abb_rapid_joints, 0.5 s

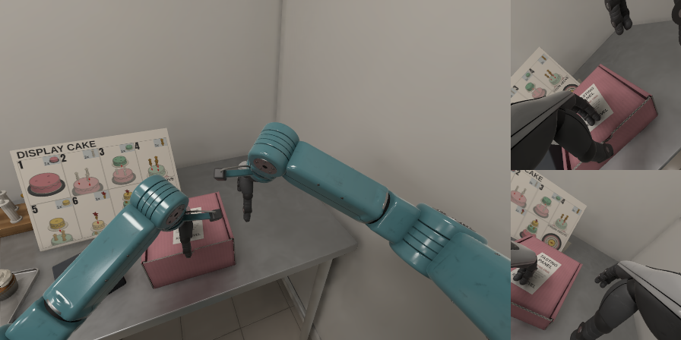R joints 68 19 -57 96 37 -90 61, 556 -53 1060, -2 14 -99, 100 -1 -3, 92, tips 15 -6 124, 21 100 125, 4 100 125. L joints 48 13 -44 98 16 -103 52, 518 92 977, -13 -2 -99, -98 -15 13, 46, tips 15 -16 125, 21 -77 125, 4 -78 125. Torso joints 370. Base. Head -9 35. Camera 135 -14 1444, 81 -13 -57, -15 -99 0
T_ROB_R: MoveAbsJ [68.1,18.9,-57.0,95.5,36.7,-90.1,60.8], vmax, fine, tool0;
T_ROB_R: g_MoveTo 91.6;
T_ROB_R: Set_thumb [14.9,-6.4,124.3];
T_ROB_R: Set_index [21.0,100.1,125.4];
T_ROB_R: Set_middle [4.2,100.2,124.9];
T_ROB_L: MoveAbsJ [48.4,12.7,-43.9,98.1,16.2,-102.5,52.0], vmax, fine, tool0;
T_ROB_L: g_MoveTo 46.4;
T_ROB_L: Set_thumb [14.9,-15.8,124.6];
T_ROB_L: Set_index [21.0,-76.6,125.3];
T_ROB_L: Set_middle [4.1,-78.0,125.1];
Set_torso [369.8];
Set_base [0.0,0.0,0.0];
Set_head [-8.9,34.8];

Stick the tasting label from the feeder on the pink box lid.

T_ROB_R: g_MoveTo 91.8;
T_ROB_R: Set_thumb [14.8,-6.6,124.6];
T_ROB_R: Set_index [21.1,99.9,125.6];
T_ROB_R: Set_middle [4.2,100.9,125.3];
T_ROB_L: MoveAbsJ [50.6,12.5,-43.9,94.5,14.2,-97.7,50.8], vmax, fine, tool0;
T_ROB_L: g_MoveTo 46.8;
T_ROB_L: Set_thumb [14.9,-15.7,123.8];
T_ROB_L: Set_index [21.0,-77.6,125.3];
T_ROB_L: Set_middle [4.2,-78.0,125.0];
